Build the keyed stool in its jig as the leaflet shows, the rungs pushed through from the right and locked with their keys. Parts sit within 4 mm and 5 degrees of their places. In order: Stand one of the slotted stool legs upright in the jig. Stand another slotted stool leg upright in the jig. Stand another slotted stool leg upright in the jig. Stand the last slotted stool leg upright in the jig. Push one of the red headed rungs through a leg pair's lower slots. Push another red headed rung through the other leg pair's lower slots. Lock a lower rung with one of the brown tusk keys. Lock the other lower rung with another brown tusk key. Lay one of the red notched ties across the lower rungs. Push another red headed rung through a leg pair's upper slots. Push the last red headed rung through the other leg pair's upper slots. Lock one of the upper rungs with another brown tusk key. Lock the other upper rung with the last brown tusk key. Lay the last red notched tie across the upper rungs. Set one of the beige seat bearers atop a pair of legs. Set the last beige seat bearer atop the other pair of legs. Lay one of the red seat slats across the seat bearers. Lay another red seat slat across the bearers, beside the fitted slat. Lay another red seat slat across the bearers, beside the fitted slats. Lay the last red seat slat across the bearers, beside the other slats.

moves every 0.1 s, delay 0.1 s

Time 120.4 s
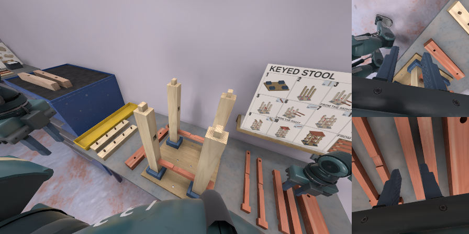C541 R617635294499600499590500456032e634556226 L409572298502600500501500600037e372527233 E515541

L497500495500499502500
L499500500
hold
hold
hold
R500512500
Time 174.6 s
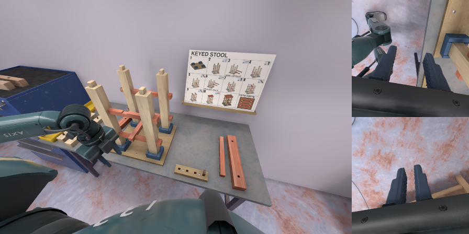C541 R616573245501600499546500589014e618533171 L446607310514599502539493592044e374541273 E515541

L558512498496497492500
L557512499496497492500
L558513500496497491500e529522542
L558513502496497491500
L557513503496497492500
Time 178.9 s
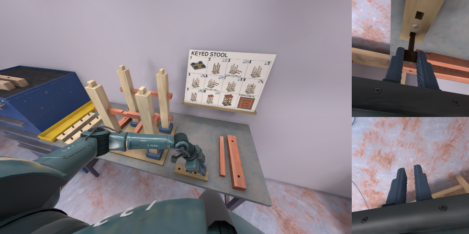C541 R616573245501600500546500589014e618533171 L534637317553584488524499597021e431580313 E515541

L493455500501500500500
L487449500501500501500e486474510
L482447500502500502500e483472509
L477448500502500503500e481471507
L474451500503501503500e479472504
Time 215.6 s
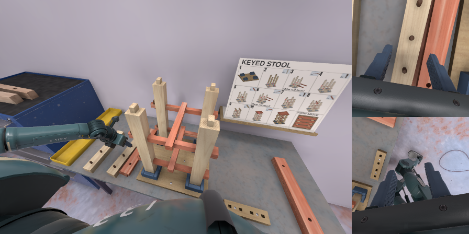C541 R617574245499600499539500408046e619537172 L430633350513592537594501466057e377549280 E515541

L501502500
L500512499500501500500
L499523498
L499531498
L499533499499500500500
L500532499e508511510
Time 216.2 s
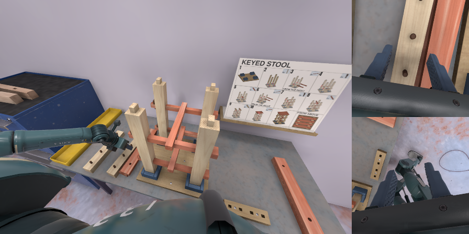C541 R617574245499600499539500408046e619537172 L430643349513592537594501465057e379554283 E515541

L500528499
L499524498
L496529495498500502460
L496530495498500503460
L496530495497500505460
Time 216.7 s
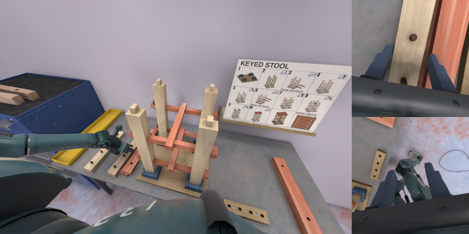C541 R616575245499600500539500408046e619537173 L430648352518591538594496465055e380556285 E515541

L500503502499500500503
hold
L504502501499500500500
R499499503
hold
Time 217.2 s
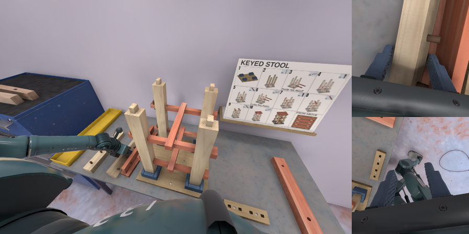C541 R617574245499600499539499408046e619537172 L431649350520591537594494465056e380555283 E515541

L500500498501500501509
hold
L499499500
L500488500
L500475501
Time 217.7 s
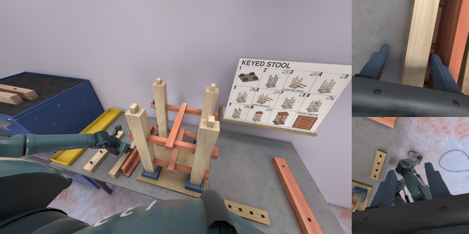C541 R617574245499600499539500408046e619537172 L431648351519590538594495465065e380555283 E515541

L500465501
L500462500
L500464499
L500470500
L500481500
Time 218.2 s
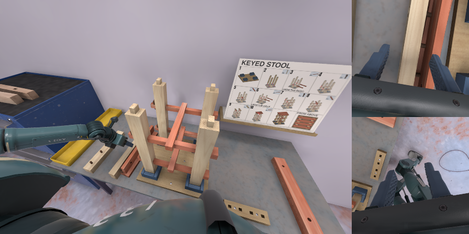C541 R617574245499600499539500408046e619537172 L431631350519590538594495465065e376547278 E515541

hold
hold
hold
hold
L505503493499500501492
L511506486499500502500
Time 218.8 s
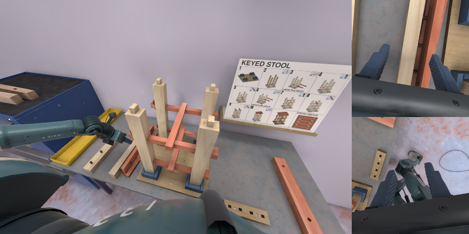C541 R617574245499600499539500408046e619537172 L431628350519590538594495465065e376547277 E515541

L518509479500498503500
L521510476501497503500
L518510479502497502500
L512510484503498500500
L506506491
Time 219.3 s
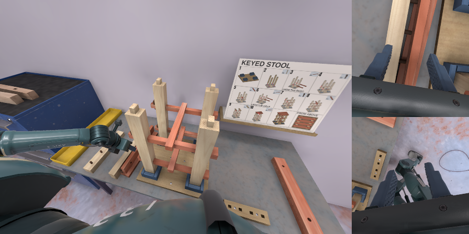C541 R617574245499600499539500408046e619537172 L439632340513591540595500469057e377550279 E515541

hold
hold
hold
L502494511495499503471
L504488523490498505500
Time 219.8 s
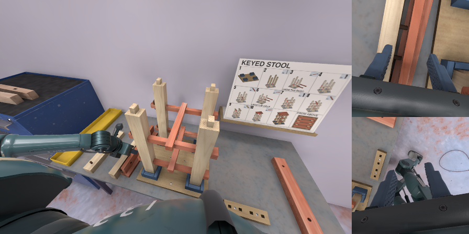C541 R617574245499600499539500408046e619537172 L441633340512591539595500470056e378551280 E515541

L507486535482499508500e524511538
L508488538476500509500e535511549
L513489532476501508500
L514493520481501506500
L509496509490501504500
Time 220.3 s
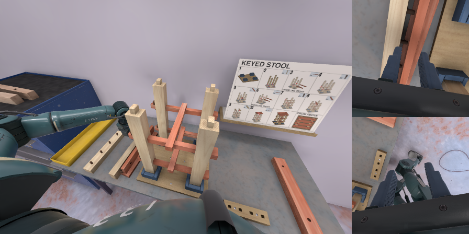C541 R616575245499600499539500408046e619537172 L446627355501600504595501469028e393557301 E515541

L503499503497500502500
hold
hold
L499511499
L499523499
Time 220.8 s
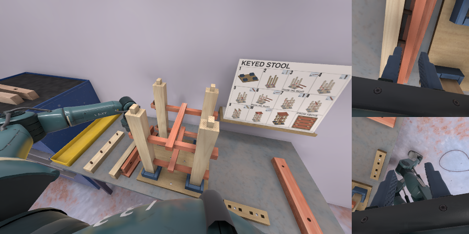C541 R617575245499600499539500408046e619537172 L446628356499600502595502469028e395557303 E515541

L499532499
L499533499
L499531499
L500528499
L500521500
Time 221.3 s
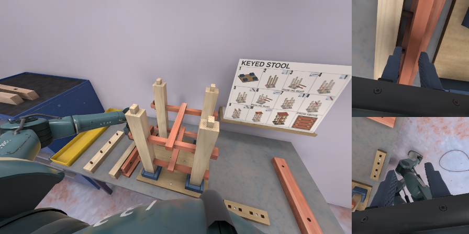C541 R617575245499600499539500408046e619537172 L446644356499600501595502469028e398564303 E515541

L500515500
L500507501
hold
hold
L500500500500500500472
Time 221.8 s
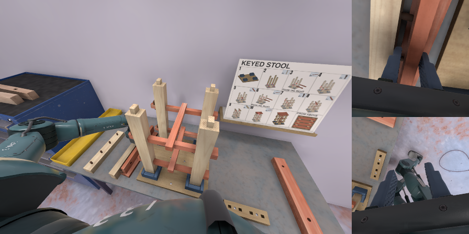C541 R617575245499600499539500408046e619537172 L446648356499600502595502469028e399565304 E515541

hold
hold
hold
hold
hold
L500489500
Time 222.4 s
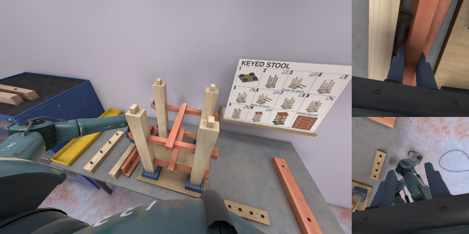C541 R617575245499600499539500408046e619537172 L446648356499600502595501469018e399565304 E515541

L499478500
L495470502
L488469502499500500500
L473474506498501501500
L461481510498502501500
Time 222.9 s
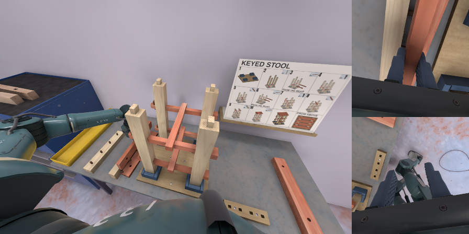C541 R617575245499600499539500408046e619537172 L440635357498600500595502469018e395560301 E515541

L453493511
L452504510500499500500
L457519506501498499500
L466529503502498498500
L479531500
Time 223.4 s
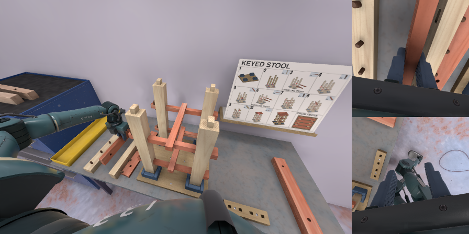C541 R617575245499600499539500408046e619537172 L419640361500600500595500470018e389559296 E515541

L489527499
L498516499
hold
hold
hold
hold
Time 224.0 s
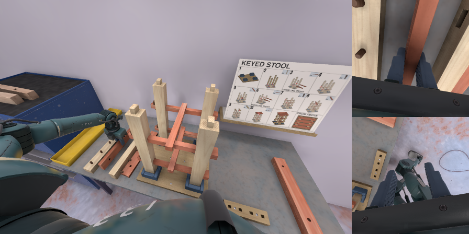C541 R617575245499600499539500408046e619537172 L416647360500600501595500470018e390561296 E515541

L500505500500499499500e501499502
L500512499
L500513498
L500509499501499500500
L500504500
L500502500500500500514
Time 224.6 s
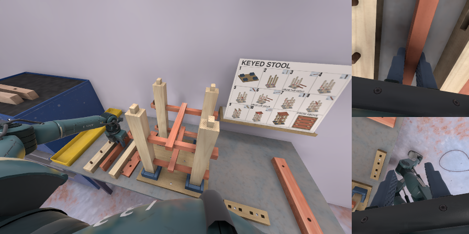C541 R617574245499600499539500408046e619537172 L416652360501600502596500472018e391562297 E515541

hold
L500500500
hold
hold
hold
L500486500
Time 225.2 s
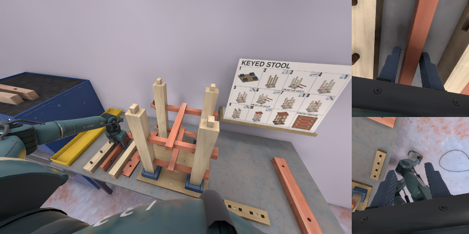C541 R617574245499600499539500408046e619537172 L416652360501600501596499471032e391562297 E515541

L501471499
L506461497502500501500
L514462491502501501524
L526471482502502501500
L534482473501502501500
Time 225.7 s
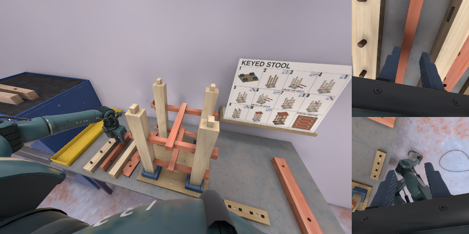C541 R617574245499600499539500408046e619537172 L420636358500600504596501470039e386555293 E515541

L532489471498502501500
L523490477496501499500
L512494487
hold
hold
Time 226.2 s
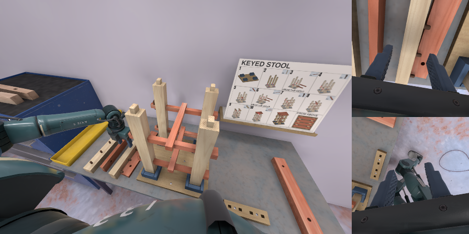C541 R617574245499600499539500408046e619537172 L432631347500600502595501468056e385554292 E515541

hold
L501500500
L501502500
L500511500500499500500
L499523499
L499530498
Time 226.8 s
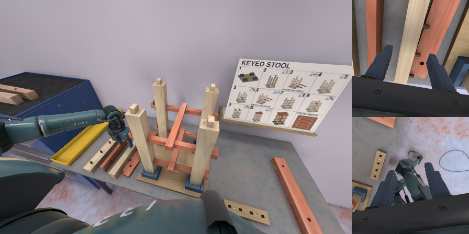C541 R617574245499600499539500408046e619537172 L432634347500600501595500469056e386556292 E515541

L499532499
L500530499
L500527500501499501500
L500521500
L499515500500500500500e504503503
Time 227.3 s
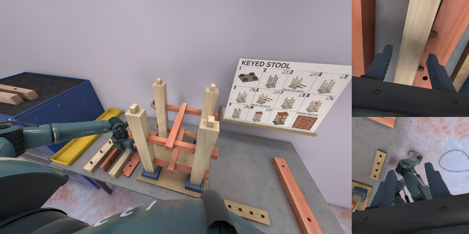C541 R617574245499600499539500408046e619537172 L431650347499600502595501470056e389562294 E515541

L500507500
hold
hold
L500500500500500500460
L500500500500500500460
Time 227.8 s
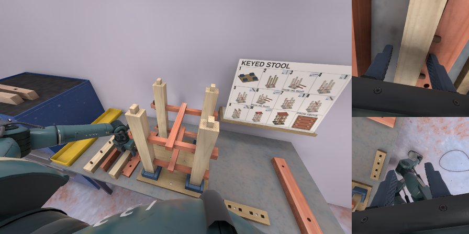C541 R617575245499600499539500408046e619537172 L431653347499600501595501470055e390562295 E515541

L500500500500500500460
L500500500500500500460
L500500500500500500466
hold
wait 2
L500488500
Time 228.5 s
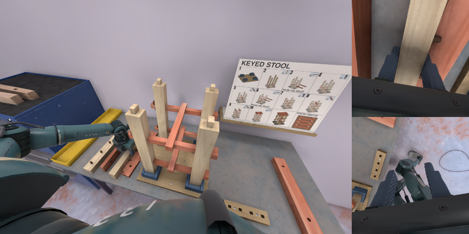C541 R617575245499600499539500408046e619537172 L431653347500600501595501470034e390562295 E515541

L500475500
L501462500500500497500
L503456498498500493500
L505449495497499489500
L507444493496499486500
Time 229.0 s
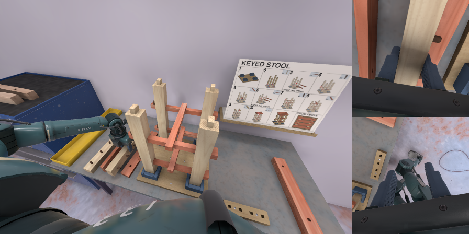C541 R617575245499600499539500408046e619537172 L432637346506600500595494470034e384554290 E515541

L509441492496499483500
L510441493495499481500
L510441494494499479500
L510439497493500478500
L510438500493500476500
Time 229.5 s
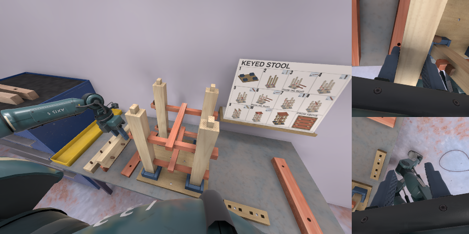C541 R617575245499600499539500408046e619537172 L437607342538592492588462473034e378546282 E515541

L511438502493499475500
L512440505493499475500
L513439507493499475500
L516440509493499475500
L519440510493499475500e506499513
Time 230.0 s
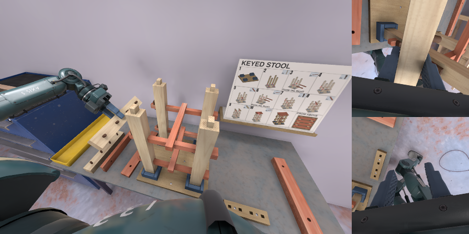C541 R617575245499600499539500408046e619537172 L443575344574566483563425480034e378544282 E515541

L523442510493500475500
L527442510492500475500
L534447507492500476500
L540452503493500477500
L547464496493500478500
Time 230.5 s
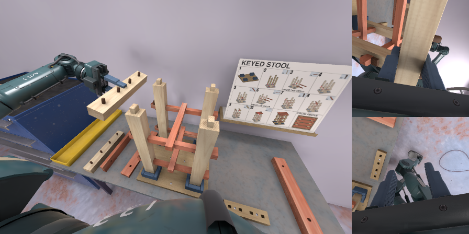C541 R617574245499600499539500408046e619537172 L457546348594526477525403491034e383546291 E515541

L549475491494500480500
L540493489496500486500
L527507491498500493500
L513509494499500497500
hold
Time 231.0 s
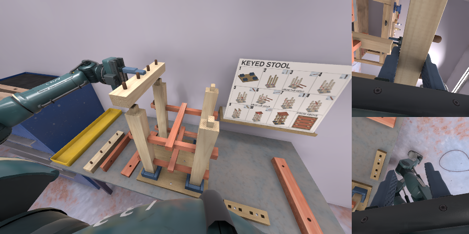C541 R617574245499600499539500408046e619537172 L476540345597500476500400498034e385550293 E515541

hold
L500500500
hold
hold
L500503499
L499507498499499500500
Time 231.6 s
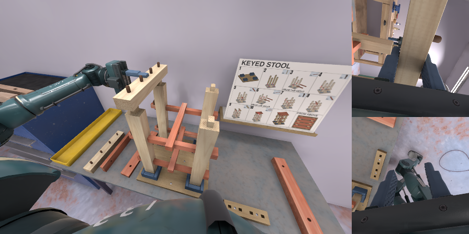C541 R617574245499600499539500408046e619537172 L477541344597500476500400498034e385550293 E515541

L499510499
L499510499
L500513499
L501516500
L500515500
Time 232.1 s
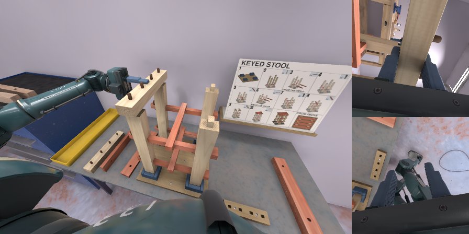C541 R617574245499600499539500408046e619537172 L476547344597500477500400499034e385552292 E515541

L500512500
L500507500
hold
hold
L501504500
L501502500499500501522
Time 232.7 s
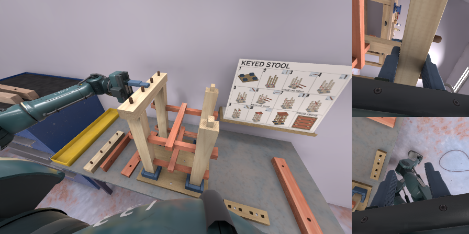C541 R617575245499600499539500408046e619537172 L476549344597499477499400499034e385553292 E515541

L500501500
hold
hold
hold
hold
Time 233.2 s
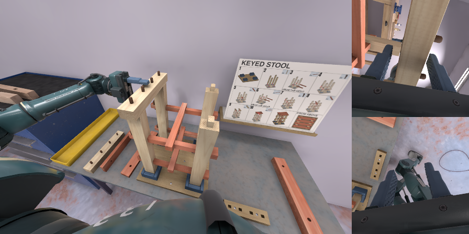C541 R617574245499600499539500408046e619537172 L476549344597500477500400500056e385553292 E515541

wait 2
L487500503
L473501507501500500500
L461507510502500504500
L458515509503500509515e494490494
L458528508505499516500
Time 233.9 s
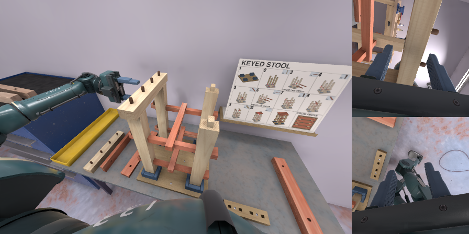C541 R617574245499600499539500408046e619537172 L463552347597506477505400497060e383550289 E515541

L461540506508499522500
L463547504509499525500
L463549504509499526500
L463549505509499527500
L462549505509500527500
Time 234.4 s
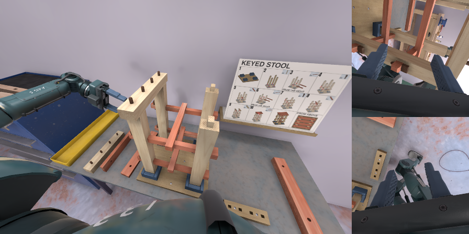C541 R617574245499600499539500408046e619537172 L443575350586549483547413485071e380547285 E515541

L462548506508500527500
L461548506508500527500
L461546506507500527500
L460546505507500526500
L460545505506500524500
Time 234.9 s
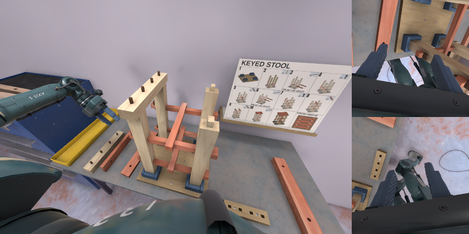C541 R617574245499600499539500408046e619537172 L423599352553584492581446476071e378547283 E515541

L459545504505501523500
L460544504504501522500
L461543503504501521500
L463543503504501519500
L466543502503500518500
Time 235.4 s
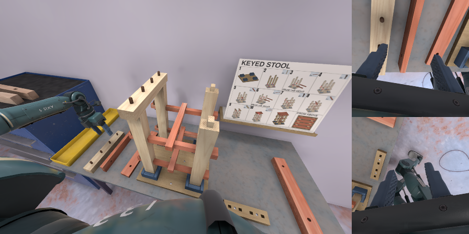C541 R617574245499600499539500408046e619537172 L402622354518598498594482472071e379549284 E515541

L475538502503500515500
L485530501503500512500
L493516500
L498505500
hold
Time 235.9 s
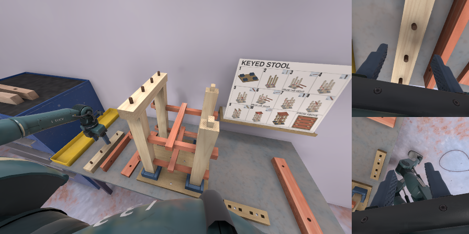C541 R617574245499600499539500408046e619537172 L394635354501600501596500472071e380552285 E515541

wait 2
L500511500
L500523499500500501500e505505507
L500532498
L500532500
L499531499
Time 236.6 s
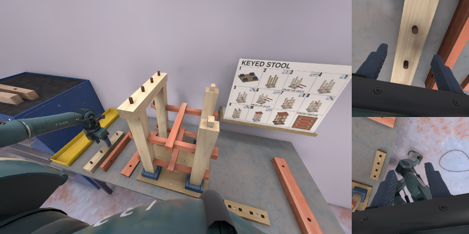C541 R617574245499600499539500408046e619537172 L394644354500600501596500472071e383556288 E515541

L499527499
L500521500
L501515500
L500507500
hold
